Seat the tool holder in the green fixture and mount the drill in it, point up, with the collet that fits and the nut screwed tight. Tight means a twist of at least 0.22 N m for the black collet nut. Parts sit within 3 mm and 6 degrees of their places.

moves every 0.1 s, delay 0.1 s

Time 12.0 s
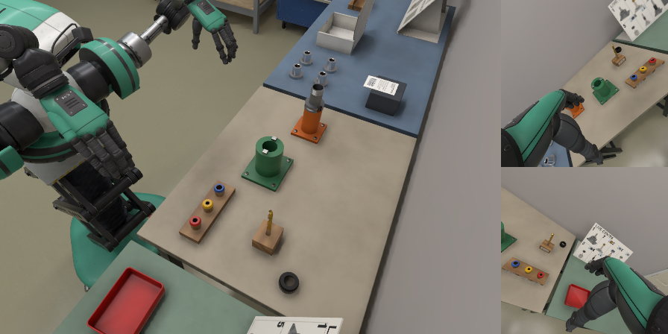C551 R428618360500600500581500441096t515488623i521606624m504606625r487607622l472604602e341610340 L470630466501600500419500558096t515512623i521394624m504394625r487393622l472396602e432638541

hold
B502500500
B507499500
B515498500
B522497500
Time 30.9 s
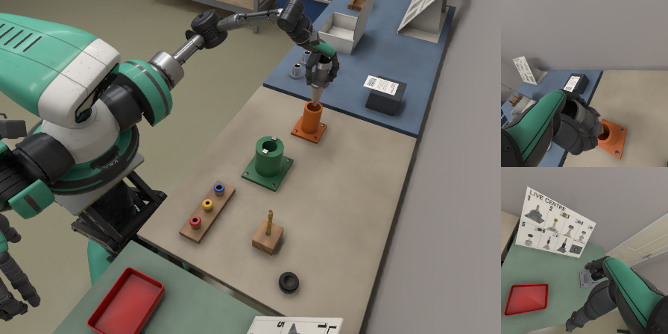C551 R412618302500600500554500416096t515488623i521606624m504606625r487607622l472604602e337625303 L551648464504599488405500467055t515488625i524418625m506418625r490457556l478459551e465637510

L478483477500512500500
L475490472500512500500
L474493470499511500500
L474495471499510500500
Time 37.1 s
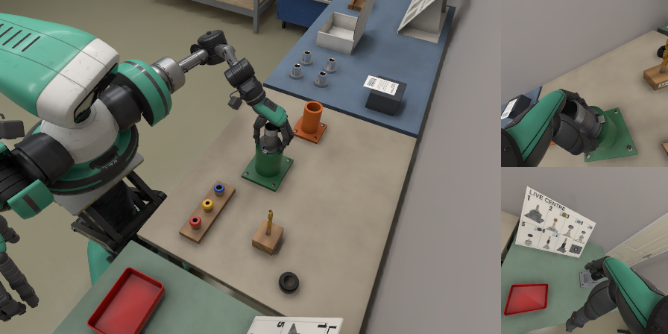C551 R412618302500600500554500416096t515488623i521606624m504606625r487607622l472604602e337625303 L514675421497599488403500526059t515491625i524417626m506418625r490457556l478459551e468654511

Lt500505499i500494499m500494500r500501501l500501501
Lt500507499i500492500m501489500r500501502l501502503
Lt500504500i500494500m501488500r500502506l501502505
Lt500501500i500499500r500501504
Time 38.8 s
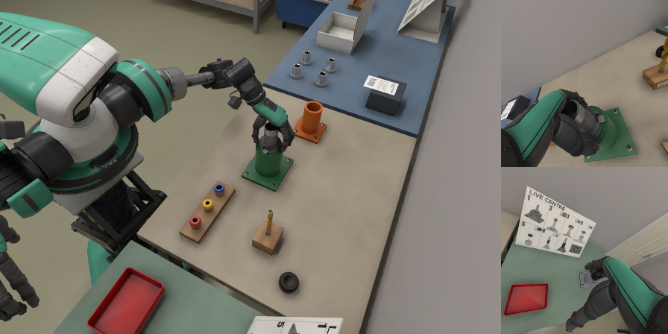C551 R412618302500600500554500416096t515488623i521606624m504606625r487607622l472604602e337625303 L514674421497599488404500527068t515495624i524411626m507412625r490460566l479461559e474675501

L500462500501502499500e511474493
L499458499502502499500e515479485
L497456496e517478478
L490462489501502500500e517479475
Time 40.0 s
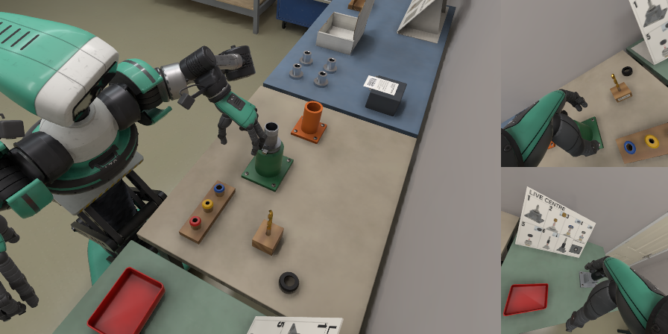C551 R412618302500600500554500416096t515488623i521606624m504606625r487607622l472604602e337625303 L490653395499600495406500533068t515495624i524411626m507412625r490460566l479461559e489647477

L469527469501502500500e501479478
L470529470501502500500e501482473
L470529469501502500500e501485467
L471529469501502500500e500491461
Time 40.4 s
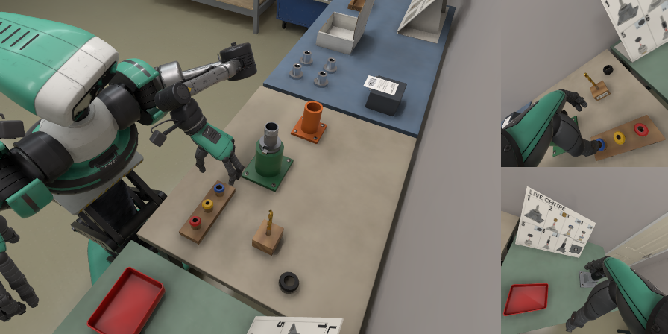C551 R412618302500600500554500416096t515488623i521606624m504606625r487607622l472604602e337625303 L477665381499600498407500536068t515495624i524411626m507412625r490460566l479461559e490639466

L471529470e499498458
L475529474501501500500
L484526484501502499500
L492521493
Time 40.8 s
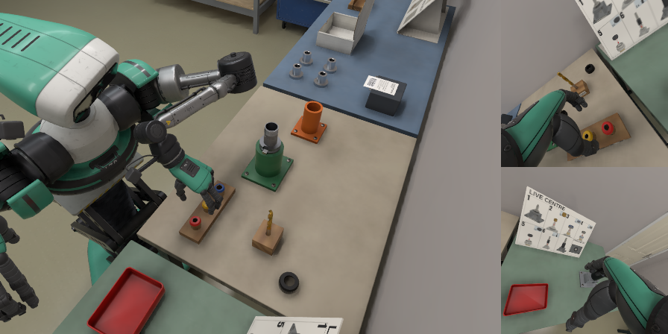C551 R412618301500600500554500416096t515488623i521606624m504606625r487607622l472604602e337625303 L465678368500600500407500538068t515495624i524411626m507412625r490460566l479461559e489637448

L497511499
hold
hold
hold
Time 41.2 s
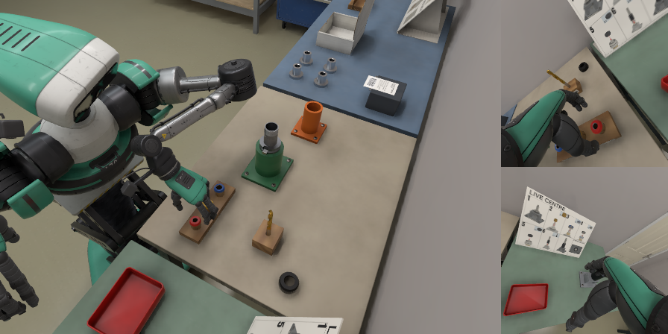C551 R412618302500600500554500416096t515488623i521606624m504606625r487607622l472604602e337625303 L463684366500600500408500539068t515495624i524411626m507412625r490460566l479461559e490639445

hold
hold
L501500500
hold
hold
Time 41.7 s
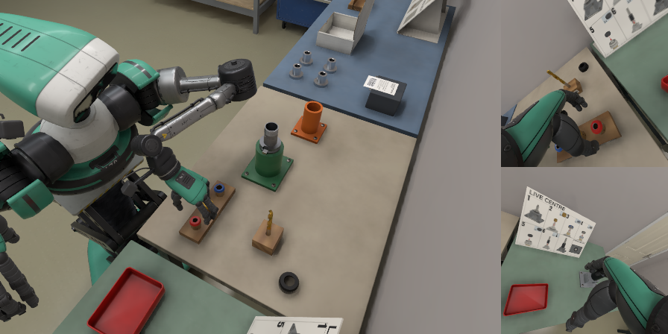C551 R412618302500600500554500416096t515488623i521606624m504606625r487607622l472604602e337625303 L463684366500600500408500539068t515495624i524411626m507412625r490460566l479461559e490639445

L499508501t500497500i500501500m500502500
L499516501t500492500i500507500m500507500
L499518501t500487500i500511500m500512500
L500517501t500495500i500511500m500511500
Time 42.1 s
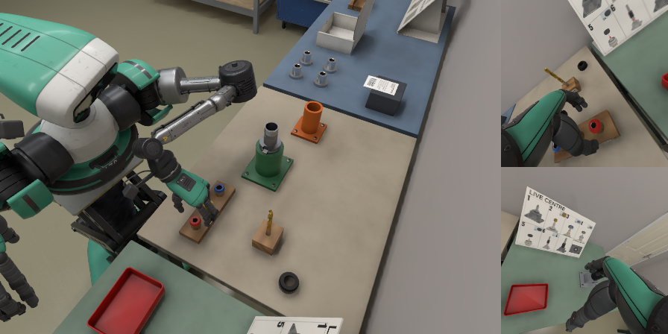C551 R412618302500600500554500416096t515488623i521606624m504606625r487607622l472604602e337625303 L463687366500600500408500539063t515492624i524413626m506414625r490460566l479461559e490641445

L500516501t500489499i499504499m500505499r500500499l500500499
L499514500t499500500i500502500m500501500r499500500l501500500
L499508500t500498500i500503500m500502500e500500500
Lt501485497i499511499m500510498r500500498l500500499
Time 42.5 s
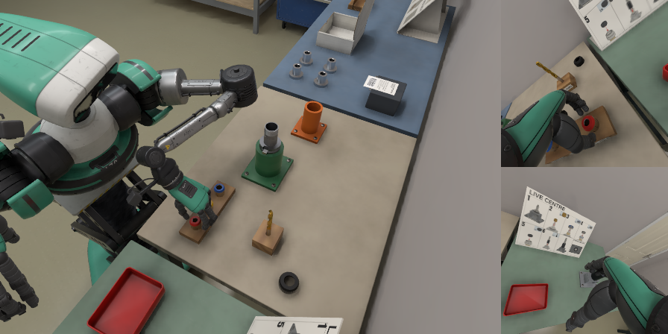C551 R412618302500600500554500416096t515488623i521606624m504606625r487607622l472604602e337625303 L463695366500600500408500539043t515481624i523423625m506424625r490460566l479461559e491644444

Lt500499500i500501500m500501500r501500500l500500501
Lr500500501l500500501
Lt499508502
Lt500498501i500504500m500504501
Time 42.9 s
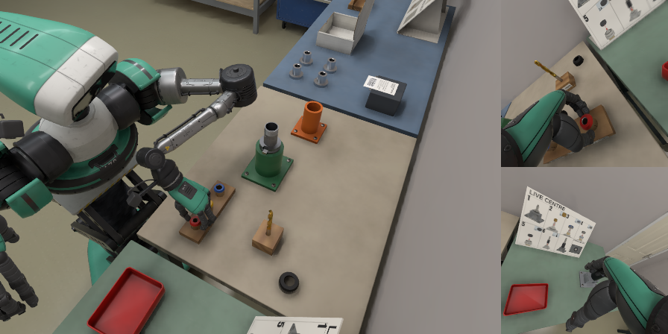C551 R412618302500600500554500416096t515488623i521606624m504606625r487607622l472604602e337625303 L463695366500600500408500539037t515478624i523427625m507427625r490460566l479461560e490644444

Lt500495500i500505500m500504500
Lt500493500i500505500m500505500
Lt500494500i500505500m500505500
Li500505500m500505500
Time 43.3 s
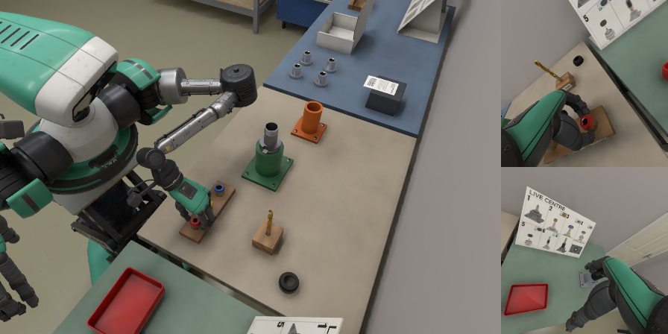C551 R412618302500600500554500416096t515488623i521606624m504606625r487607622l472604602e337625303 L463695366500600500408500539031t515476624i524430625m506430625r490460566l479461560e490644445

Lt500501500i500505500m500505500
Lt500497499i500501499m500501499
Lt501488497i499504499m500504498r500500498l500500498
Lt502479494i499507498m499507497r500500497
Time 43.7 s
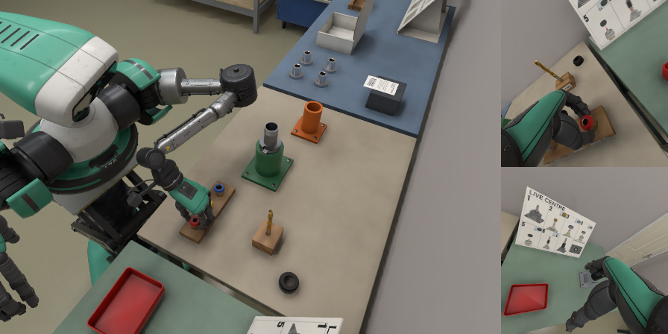C551 R412618302500600500554500416096t515488623i521606624m504606625r487607622l472604602e337625303 L463695366500600500408500539027t515476625i524434625m507434625r490460566l479461560e490644445

Lt502476493i499510497m499510496l501500497
L500495500t502478494i499511497r500500497
L501486500t502479494r500500497l501499497
L503476502
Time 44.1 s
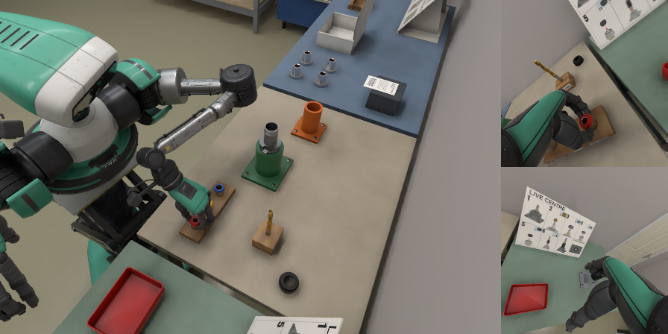C551 R412618302500600500554500416096t515488623i521606624m504606625r487607622l472604602e337625303 L463695366500600500408500539024t515472624i524433625m506434625r490460563l479461557e490644445

L508469508r500500497l500500498
L514465515i498511497l500500498
L521463522r500499497l500500498
L525463526e498490538
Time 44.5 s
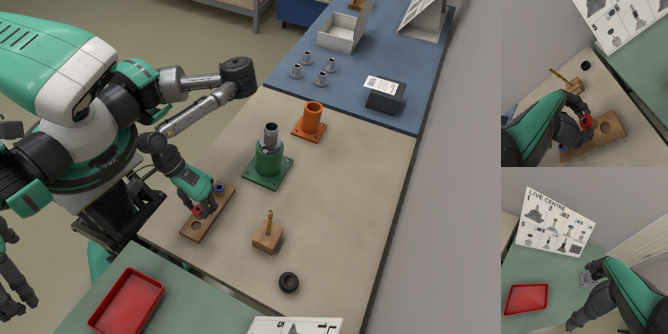C551 R412618301500600500554500416096t515488623i521606624m504606625r487607622l472604602e337625303 L466682369500600500408500539024t515472624i524433625m506434625r490460560l479460554e490640450

L526463527r500499498l500499498e496492540
L526463526e495495536
L526463526e494497532
L526463527r500499499l500499499e493498529
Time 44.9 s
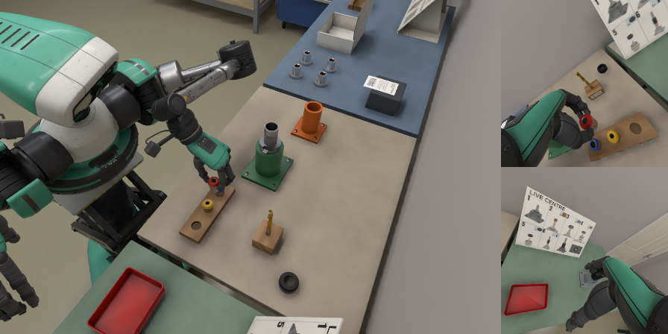C551 R412618302500600500554500416096t515488623i521606624m504606625r487607622l472604602e337625303 L476668380500600500408500539024t515472624i524433625m506434625r490459557l478459552e489637467

L526464527e492497528
L528467528
L529468530r500498499
L531474532
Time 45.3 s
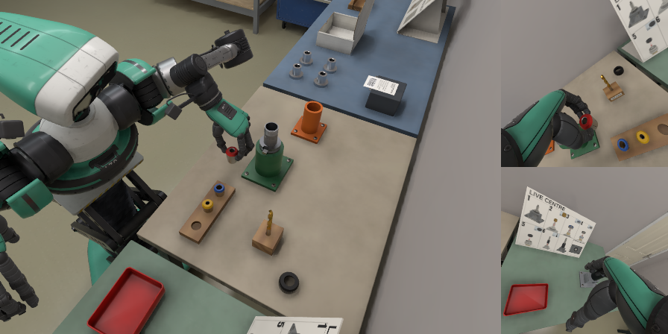C551 R412618302500600500554500416096t515488623i521606624m504606625r487607622l472604602e337625303 L489651393500600500408500539024t515472624i524433625m506434625r490458556l478458551e485636480

L533480534
L534487536
L535496537
L532502533
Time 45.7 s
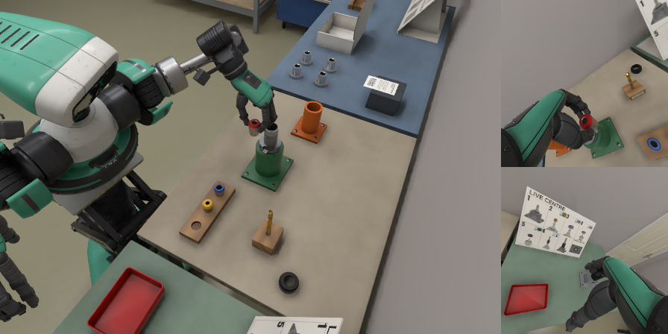C551 R412618302500600500554500416096t515488623i521606624m504606625r487607622l472604602e337625303 L503642409499600500408499539024t515472624i524433625m506434625r490457556l478458551e482639490

L524506525
L515508516
hold
L501501501
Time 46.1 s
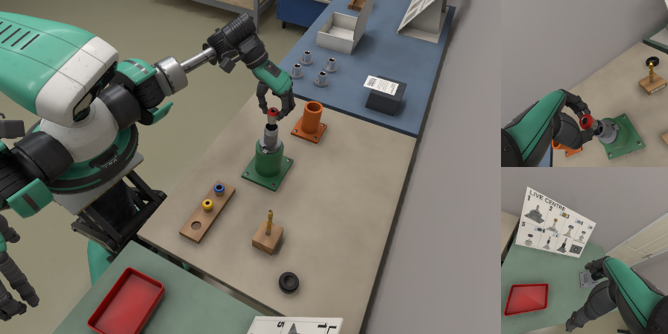C551 R412618302500600500554500416096t515488623i521606624m504606625r487607622l472604602e337625303 L514645420499600500408500539024t514472624i524433625m506434625r490457556l478458551e478645498

hold
L499499500
hold
hold
hold
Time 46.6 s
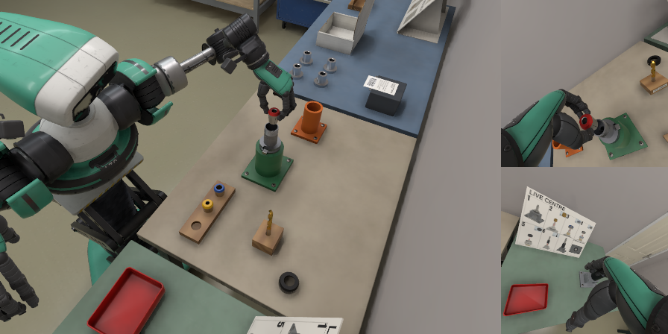C551 R412618302500600500554500416096t515488623i521606624m504606625r487607622l472604602e337625303 L514645420500600500408500539024t514472624i524433625m506434625r490457556l478458551e478645499

hold
L498506500
L498512501
L498514502
L499512502
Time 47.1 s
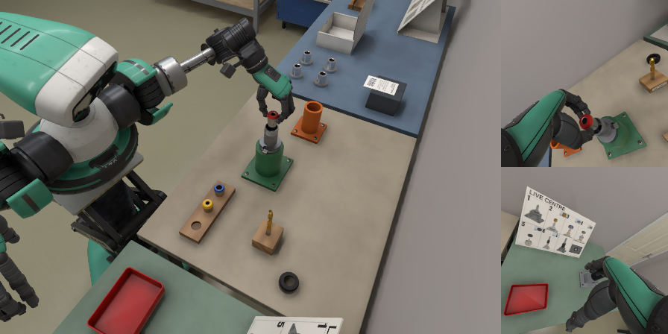C551 R412618302500600500554500416096t515488623i521606624m504606625r487607622l472604602e337625303 L514649421500600500408500539024t514472624i524433625m506434625r490457556l478458551e477646500

L499511500
L500510500
L500510500
L499509500
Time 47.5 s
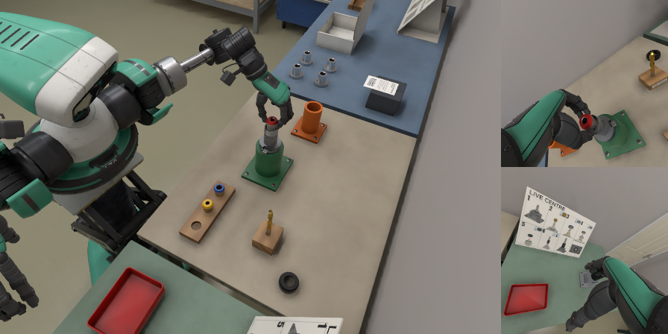C551 R412618302500600500554500416096t515488623i521606624m504606625r487607622l472604602e337625303 L513654421500600500408500539024t514472624i524433625m506434625r490457556l478458551e475648502

L499505501
hold
hold
hold
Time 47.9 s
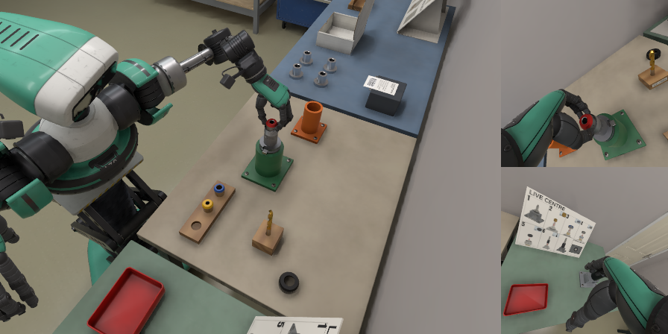C551 R412618302500600500554500416096t515488623i521606624m504606625r487607622l472604602e337625303 L513655421500600500408500539024t515472624i524433625m506434624r490457556l478458551e475649503

L500502500t501490498i499506499m500505499
L500501500t500499500i500500501m500500501
Lt500501500i500499500m500499500
Lt500501499i500498499m500498500
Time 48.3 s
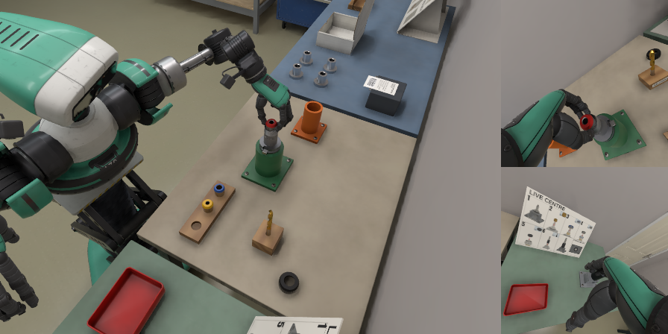C551 R412618302500600500554500416096t515488623i521606624m504606625r487607622l472604602e337625303 L513655421500600500408500539026t514475625i524433626m506434624r490457556l478458551e475649503

Lt500501499i500497499m500497500
Lt500501500i500497500m500496501
Lt500508500i500492500m500488501r500502504l501502502
Lt500513500i500487500m500480501l500501503
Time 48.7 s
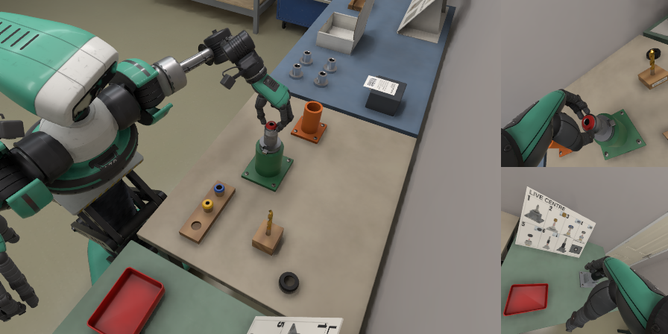C551 R412618302500600500554500416096t515488623i521606624m504606625r487607622l472604602e337625303 L513655421500600500408500539030t514476624i524430625m506433624r490457556l478458551e475649503

Lt501517500i500484500m501472500r500502507l501502506
Li500488500m501487500r500500504l500500504
Lm500497500r500500504l500500502
Lm500504501l500500502
